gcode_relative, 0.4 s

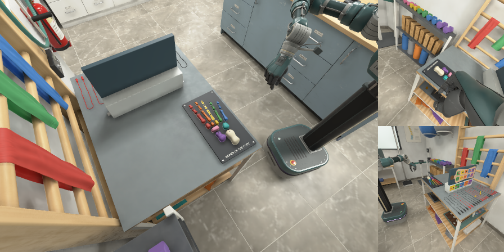R 485 -133 1014, -7 14 -99, 89 45 0, 10, tips 15 29 125, 15 65 126, 7 43 75, -10 40 66, -21 39 60. Base. Camera 1022 330 1692, -11 -47 -88, -96 27 -2

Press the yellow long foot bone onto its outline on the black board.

G91 G1 X16.4 Y-86.6 Z-1.6 A3.9 B1.8 C-27.6 S10.7
